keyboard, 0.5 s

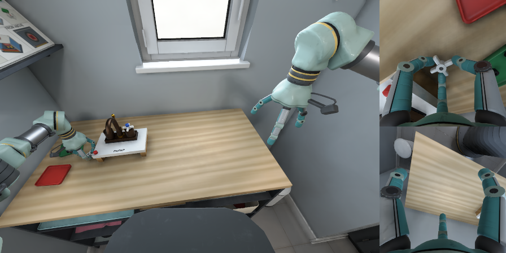R 277 306 333, 0 100 0, -100 0 -1, 142, tips 0 -82 147, 71 41 147, -71 41 147. L -534 605 423, 5 100 1, -99 5 -10, 37, tips 0 29 147, 21 -14 146, -21 -14 145. Base. Camera 627, 0 69 72, 100 0 0

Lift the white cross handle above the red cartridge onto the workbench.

L> f8 k1 e1 j3 thumb 0 9 2 index 4 -5 1 middle -5 -7 2
